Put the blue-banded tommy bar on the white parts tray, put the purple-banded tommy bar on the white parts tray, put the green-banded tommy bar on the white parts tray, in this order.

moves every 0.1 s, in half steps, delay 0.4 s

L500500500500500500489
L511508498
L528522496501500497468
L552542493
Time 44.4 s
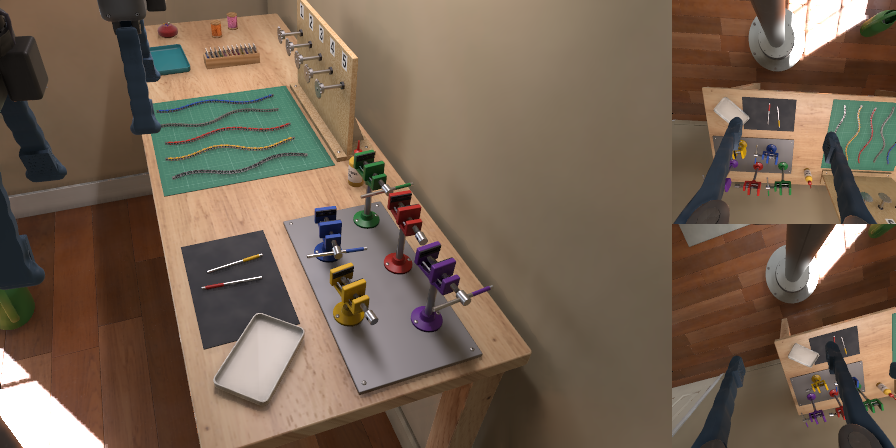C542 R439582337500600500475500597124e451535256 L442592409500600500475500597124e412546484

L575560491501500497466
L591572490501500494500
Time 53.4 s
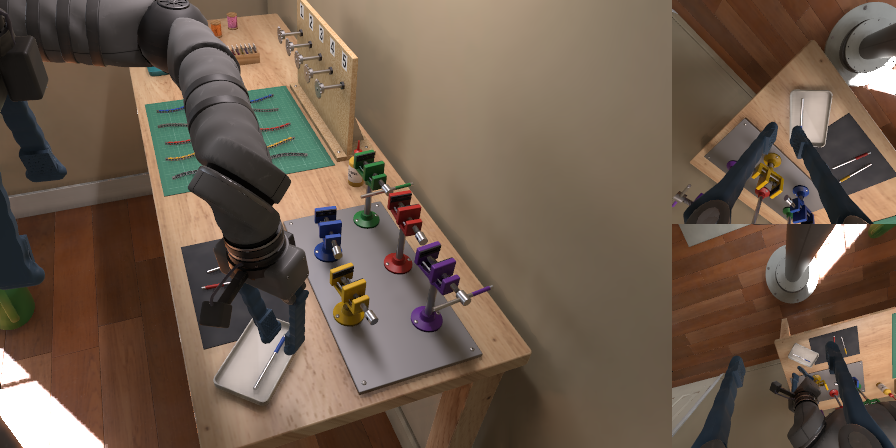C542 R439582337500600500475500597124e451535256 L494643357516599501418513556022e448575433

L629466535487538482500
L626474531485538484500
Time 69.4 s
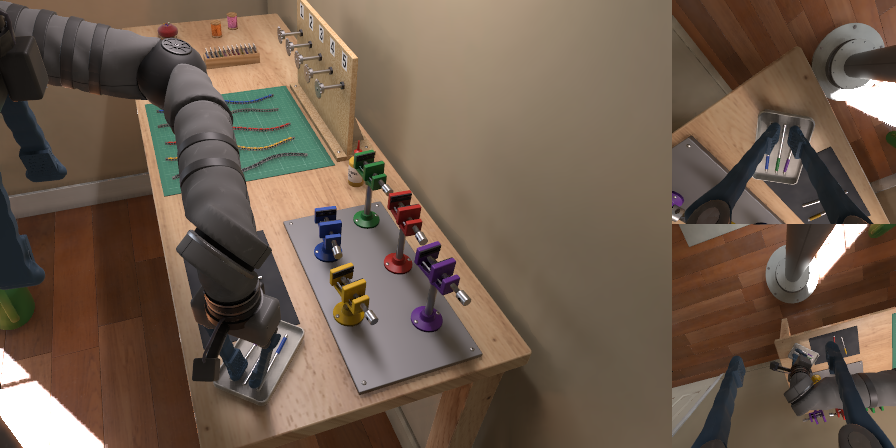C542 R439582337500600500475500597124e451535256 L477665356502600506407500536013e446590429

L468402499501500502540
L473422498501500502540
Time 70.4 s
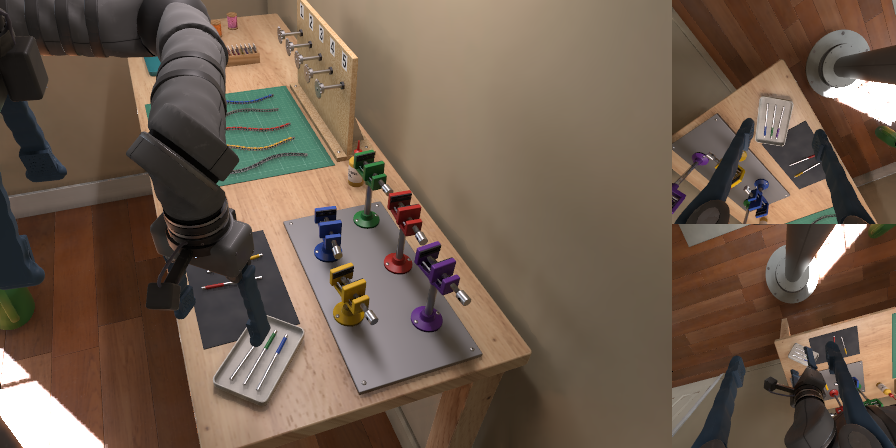C542 R439582337500600500475500597124e451535256 L471637355502600506407500536106e448574432

hold
hold
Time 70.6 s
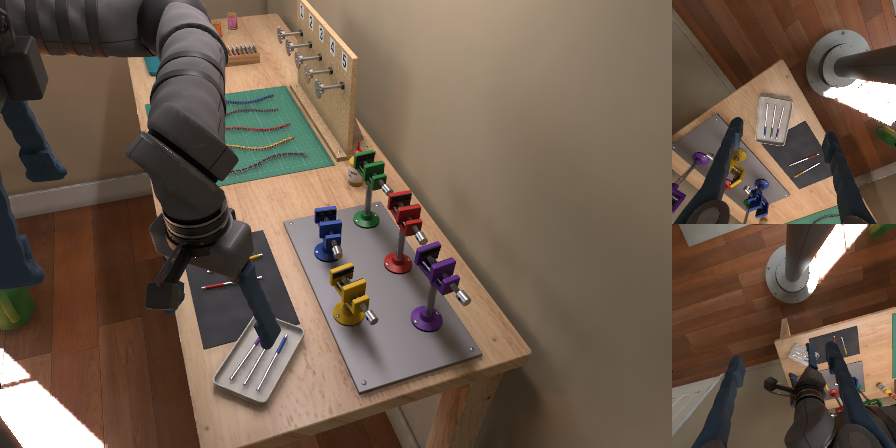C542 R439582337500600500475500597124e451535256 L471637356503600506407500536124e448574433

hold
hold
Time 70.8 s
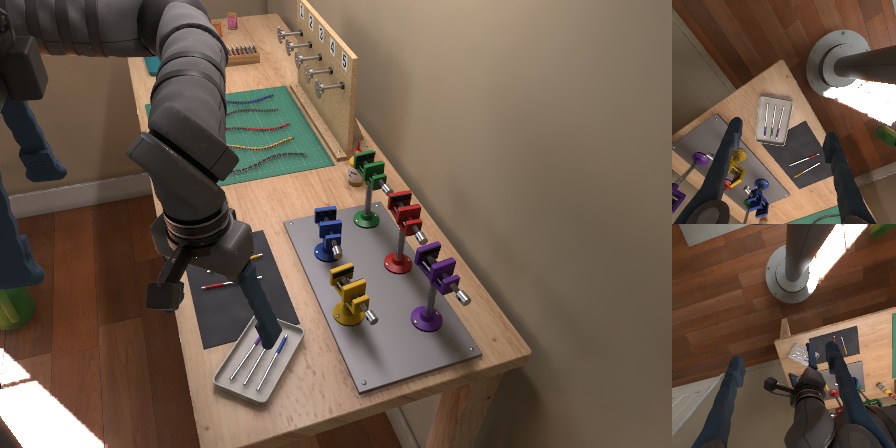C542 R439582337500600500475500597124e451535256 L471637356503600506407500536124e448574433

hold
hold
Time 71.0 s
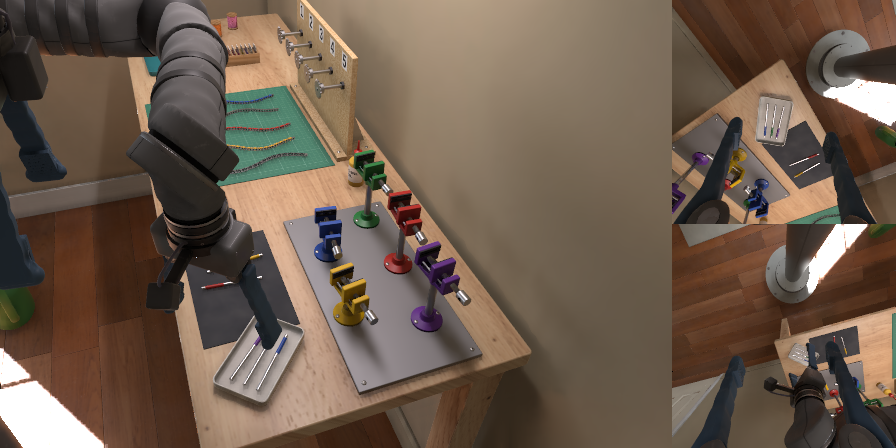C542 R439582337500600500475500597124e451535256 L471637356503600506407500536124e448574433

hold
hold
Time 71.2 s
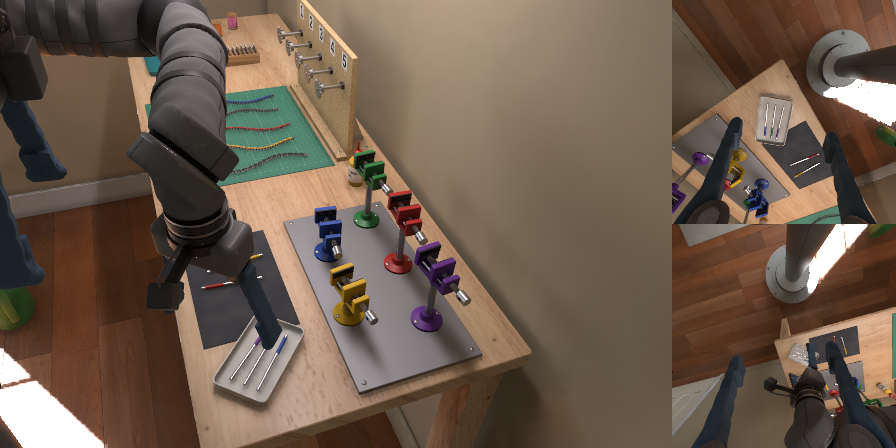C542 R439582337500600500475500597124e451535256 L471637356503600506407500536124e448574433

hold
hold
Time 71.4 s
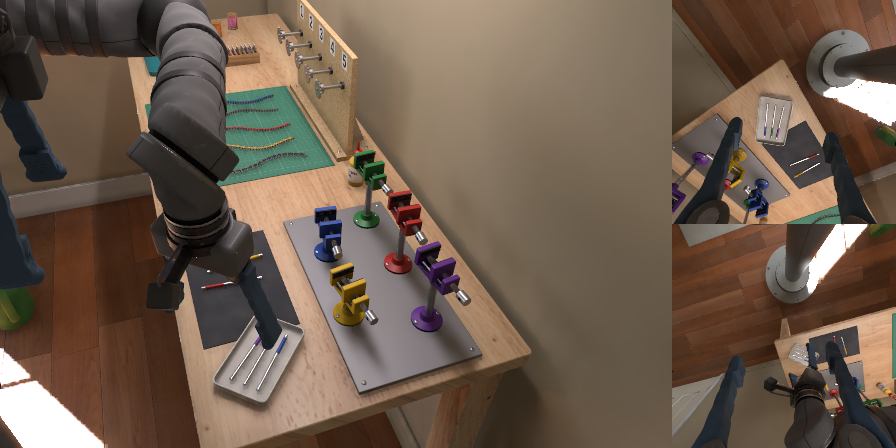C542 R439582337500600500475500597124e451535256 L471637356503600506407500536124e448574433

done
